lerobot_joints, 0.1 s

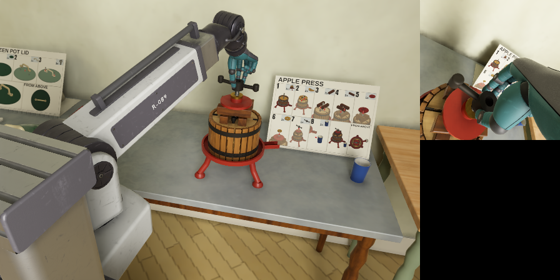R joints 18 108 44 4 -71 -9, 636 -159 362, 1 -2 -100, 99 -17 1, 29, tips 16 20 122, 24 64 123, 6 65 123, -8 29 64, -17 31 56. Torso joints 635. Base. Camera -342 -429 771, 79 29 -53, 36 -93 3
{"j1.pos": 17.7, "j2.pos": 108.4, "j3.pos": 43.8, "j4.pos": 4.2, "j5.pos": -71.1, "j6.pos": -8.6, "grip.pos": 31, "thumb_x.pos": 16.3, "thumb_y.pos": 20.2, "thumb_z.pos": 121.6, "index_x.pos": 23.9, "index_y.pos": 63.9, "index_z.pos": 123.0, "middle_x.pos": 5.5, "middle_y.pos": 65.0, "middle_z.pos": 122.5, "ring_x.pos": -7.7, "ring_y.pos": 28.9, "ring_z.pos": 63.8, "little_x.pos": -17.2, "little_y.pos": 30.6, "little_z.pos": 56.0, "t1.pos": 634.6, "forward.pos": 0.0, "left.pos": 0.0, "turn_left.pos": 0.0}

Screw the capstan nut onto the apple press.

{"j1.pos": 17.7, "j2.pos": 108.0, "j3.pos": 42.3, "j4.pos": 4.2, "j5.pos": -70.7, "j6.pos": -8.6, "grip.pos": 15, "thumb_x.pos": 19.1, "thumb_y.pos": 48.4, "thumb_z.pos": 112.5, "index_x.pos": 21.7, "index_y.pos": 48.0, "index_z.pos": 118.0, "middle_x.pos": 5.1, "middle_y.pos": 50.9, "middle_z.pos": 116.5, "ring_x.pos": -7.9, "ring_y.pos": 29.2, "ring_z.pos": 63.0, "little_x.pos": -16.8, "little_y.pos": 30.6, "little_z.pos": 56.4, "t1.pos": 634.7, "forward.pos": 0.0, "left.pos": 0.0, "turn_left.pos": 0.0}
